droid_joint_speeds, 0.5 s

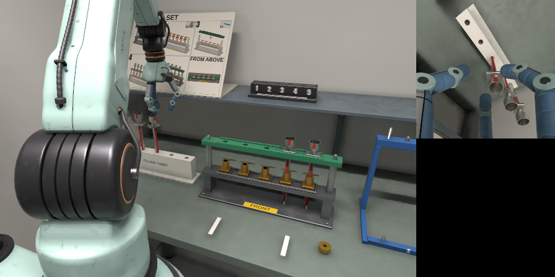R joints -24 31 84 -2 60 -91, 512 224 262, 1 0 -100, -43 90 0, 46, tips 0 -31 147, 27 15 147, -27 15 147. Torso joints 315. Base. Camera -235 -282 558, 82 37 -42, 40 -92 -3

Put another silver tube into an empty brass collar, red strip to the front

[-0.10, 0.11, -0.16, 0.00, 0.07, -0.03, 0.68, 0.000, 0.000, 0.000, 0.000, 0.000, 0.000, 0.000, 0.000, 0.000, 0.000, 0.000, 0.000, 0.000]
